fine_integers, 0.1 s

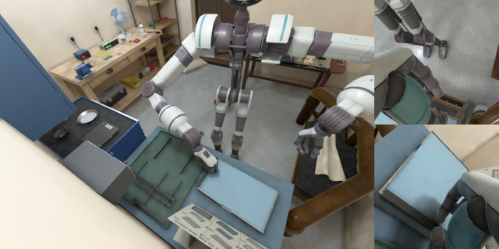R 596 -7 39, 23 0 -97, 30 95 7, 0, tips 24 43 134, 27 72 136, 9 55 79. L 414 464 210, 39 24 -89, 69 56 46, 25, tips 21 -35 153, 30 -81 155, 6 -81 155. Base. Camera 1038 142 992, -59 -33 -74, -38 92 -10
59648,-710,3902,4589,28793,498,0,2394,4303,13417,2707,7155,13551,876,5531,7873,41359,46382,20978,12297,25429,5845,2523,2141,-3538,15326,2996,-8097,15493,575,-8106,15460,0,0,0

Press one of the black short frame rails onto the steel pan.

59622,-755,3960,4549,28792,489,0,2394,4603,13317,2707,6855,13451,876,5533,7862,41354,46373,20874,12308,25439,5840,2499,2160,-3556,15342,2993,-8099,15496,550,-8107,15485,21,-9,-2
